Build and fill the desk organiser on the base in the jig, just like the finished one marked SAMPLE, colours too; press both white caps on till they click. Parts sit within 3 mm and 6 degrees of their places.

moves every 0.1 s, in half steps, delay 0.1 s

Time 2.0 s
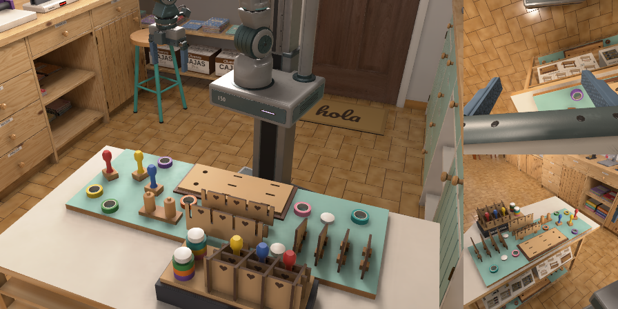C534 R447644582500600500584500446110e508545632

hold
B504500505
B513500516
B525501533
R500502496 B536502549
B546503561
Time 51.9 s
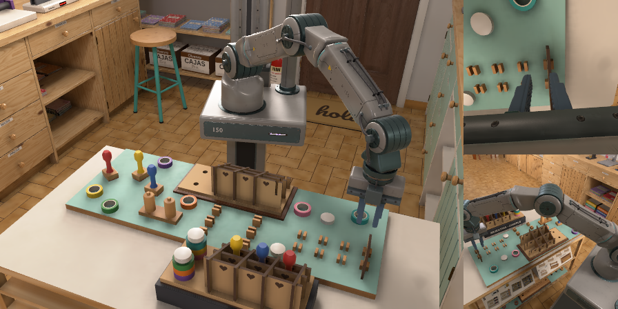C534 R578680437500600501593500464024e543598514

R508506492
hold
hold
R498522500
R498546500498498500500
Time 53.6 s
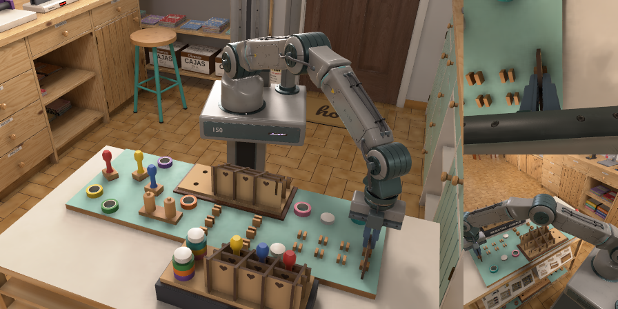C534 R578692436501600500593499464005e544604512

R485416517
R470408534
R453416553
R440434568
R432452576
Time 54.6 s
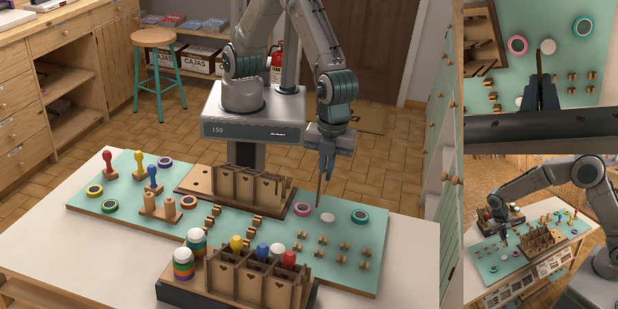C534 R551665468501600499593499465005e526562541

R427498587
R427502583
R438506570
R455506553
R478504527
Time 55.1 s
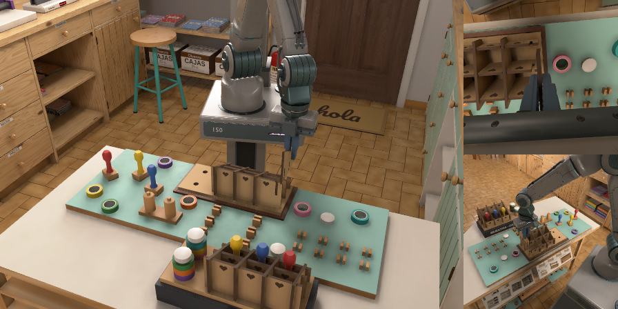C534 R534665488501600499593499464005e517552556

R492502508
hold
hold
R500510500
R500524500
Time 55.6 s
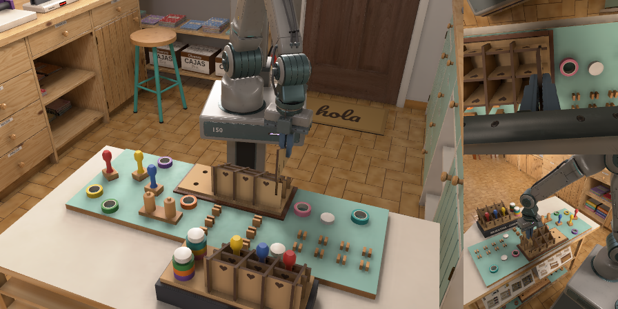C534 R533666489500600499593499464005e517552556

R500540500
R500548500
R500542500
R500528500
R500514500
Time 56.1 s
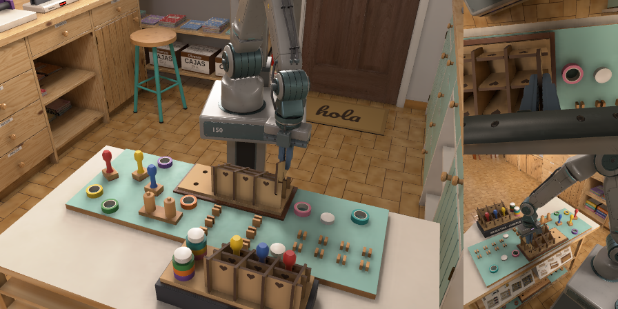C534 R533677489500600500593499464005e518555550

hold
hold
hold
R500506500
R498512500500502500500
R498520500
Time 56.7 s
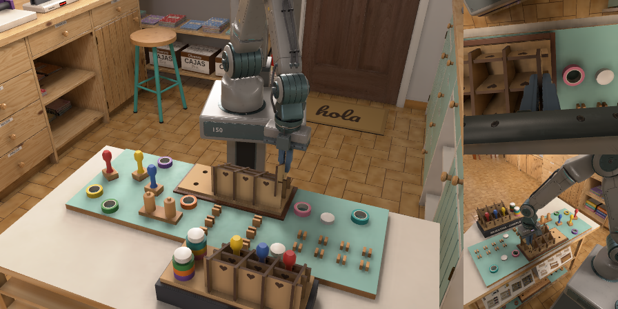C534 R533678489500600500593499464005e519556549

R500524500
R500528500
R500528498
R500530500
R500530500
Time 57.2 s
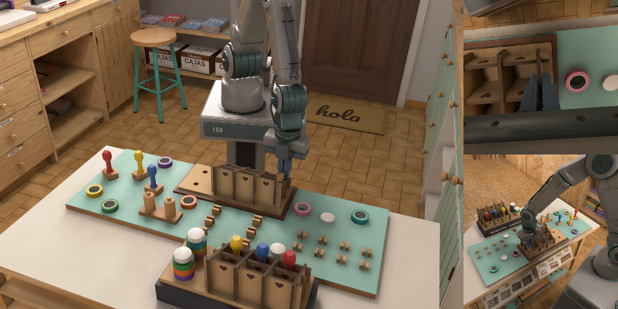C534 R533686489500600500593500464005e520559544

R500524500
R500518500
hold
hold
hold
R500506500500500500513
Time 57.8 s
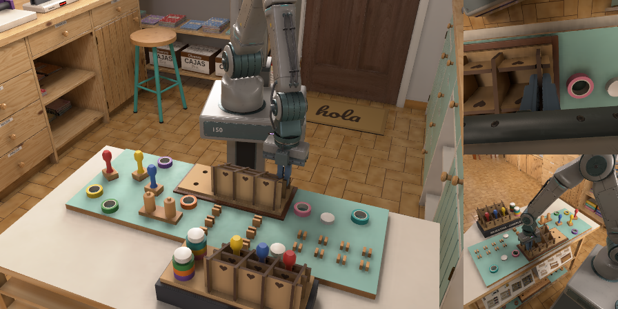C534 R533689489500600500593499464005e521560542

hold
hold
hold
hold
hold
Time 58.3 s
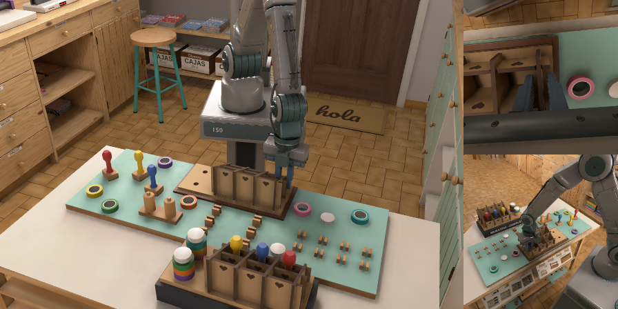C534 R533690489500600500593499464018e521560541

R500472500
R498442500
R490414499
R478408495502500500528
R445428483
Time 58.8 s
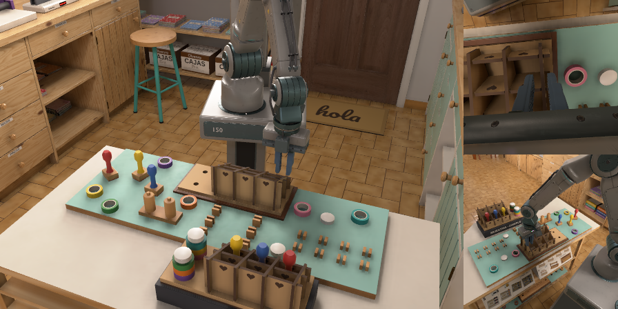C534 R531674488501600500593499464026e517554551

R414456473
R396478466
R394488466
R394496468
R394500466
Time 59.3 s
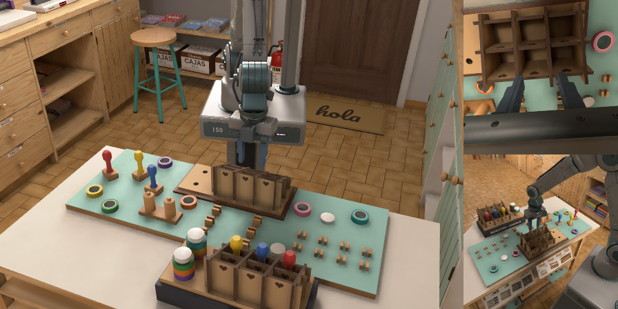C534 R506667480501600500593499464046e508554550

R394504466
R394508466
R394514466
R394518466
R396524468
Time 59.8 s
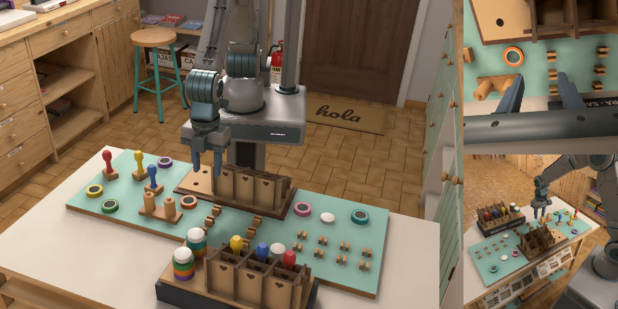C534 R478670471501600500593499464046e498560540

R402528470
R420532475
R443530481
R471518490
R490504497498498502500
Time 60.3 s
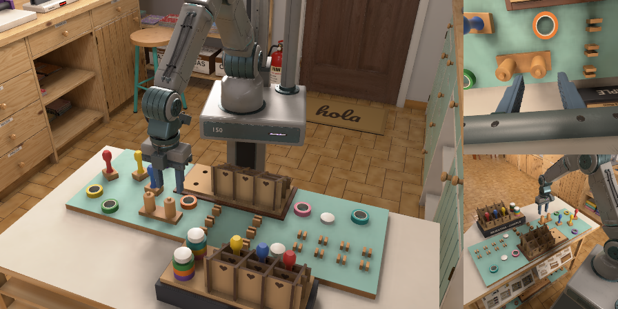C534 R459677466501600500593499464046e489568532

hold
hold
R500530500
R500560500
R500568500
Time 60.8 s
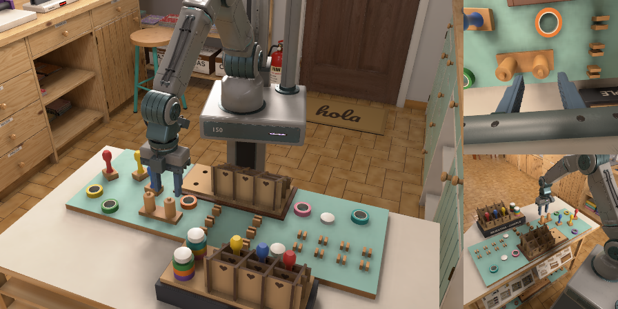C534 R459683466500600500593500464046e488570529

R500554500
R502534502
R502518500500500500460
R500508500500500500460
R500504500500500500460
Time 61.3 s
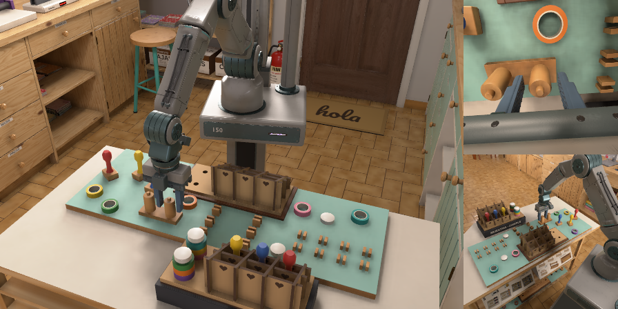C534 R459692466500600500593500464046e487574525

hold
hold
R500500500500500500471
hold
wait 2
R500474502
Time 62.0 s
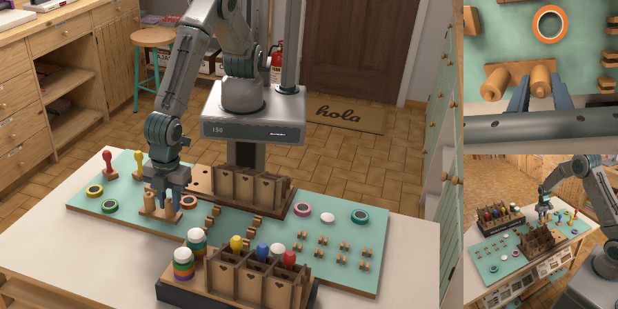C534 R459692466500600500593500464027e486574525

R505450510
R517448543
R530462574
R538476592
R540486596
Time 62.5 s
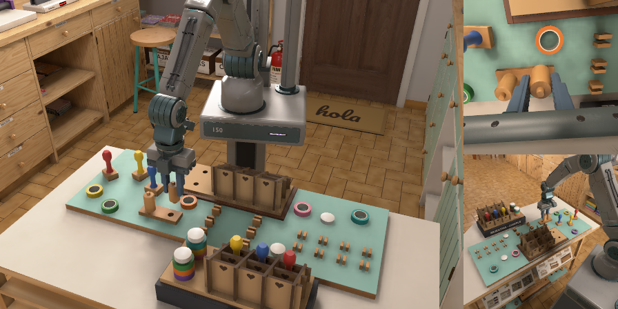C534 R464682476500600499593500464027e491562538

R540494596
R540498596
R540502596
R540506594
R533508578
